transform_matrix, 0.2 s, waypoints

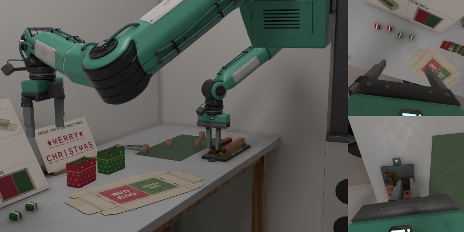R 354 -374 41, 0 0 -100, 100 -8 0, 21. L 593 303 234, 0 0 -100, 0 -100 0, 110. Base. Camera -117 1284 486, 35 -92 -19, -94 -35 -1
right matrix: 0.075 0.997 0.001 0.354 0.997 -0.075 0.000 -0.374 0.000 0.001 -1.000 0.041; gripper: 0.021
left matrix: 1.000 0.000 -0.002 0.593 0.000 -1.000 0.000 0.303 -0.002 0.000 -1.000 0.234; gripper: 0.110
base: 0.000 0.000 0.000

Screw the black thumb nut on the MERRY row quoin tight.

right matrix: 0.093 0.996 0.004 0.353 0.996 -0.092 -0.008 -0.375 -0.007 0.004 -1.000 0.041; gripper: 0.012
left matrix: 1.000 0.000 -0.001 0.593 0.000 -1.000 0.000 0.303 -0.001 0.000 -1.000 0.234
